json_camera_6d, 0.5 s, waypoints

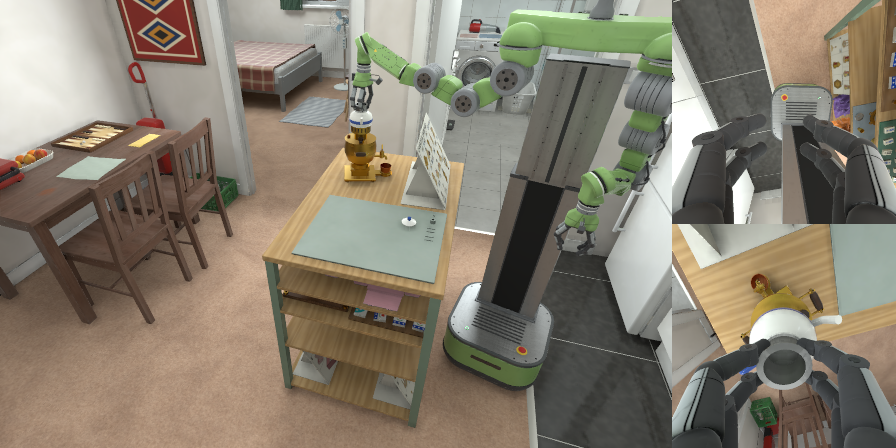R 111 -518 1726, -3 82 58, -54 47 -69, 28, tips 19 -22 145, 18 22 146, -18 22 146, -18 -22 145. L 801 78 1339, 2 81 58, -85 -30 44, 40, tips 18 28 146, 18 -28 146, -18 -28 146, -18 28 146. Base. Camera 1794, -2 -81 -58
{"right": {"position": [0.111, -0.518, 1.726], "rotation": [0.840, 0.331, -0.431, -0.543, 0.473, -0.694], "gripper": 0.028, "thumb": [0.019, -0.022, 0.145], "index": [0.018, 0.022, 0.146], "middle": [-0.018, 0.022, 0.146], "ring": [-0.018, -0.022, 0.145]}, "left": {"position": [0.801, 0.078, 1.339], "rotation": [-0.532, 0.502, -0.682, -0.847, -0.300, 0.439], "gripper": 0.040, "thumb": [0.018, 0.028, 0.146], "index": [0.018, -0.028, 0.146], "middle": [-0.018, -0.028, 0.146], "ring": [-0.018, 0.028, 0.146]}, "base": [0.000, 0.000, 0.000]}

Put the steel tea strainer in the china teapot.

{"right": {"position": [0.111, -0.511, 1.732], "rotation": [0.840, 0.329, -0.431, -0.542, 0.470, -0.697], "gripper": 0.035, "thumb": [0.019, -0.027, 0.146], "index": [0.018, 0.027, 0.146], "middle": [-0.018, 0.027, 0.146], "ring": [-0.018, -0.027, 0.146]}, "left": {"position": [0.801, 0.078, 1.339], "rotation": [-0.532, 0.502, -0.682, -0.847, -0.300, 0.440], "gripper": 0.040, "thumb": [0.018, 0.028, 0.146], "index": [0.018, -0.027, 0.146], "middle": [-0.018, -0.027, 0.146], "ring": [-0.018, 0.027, 0.146]}, "base": [0.000, 0.000, 0.000]}
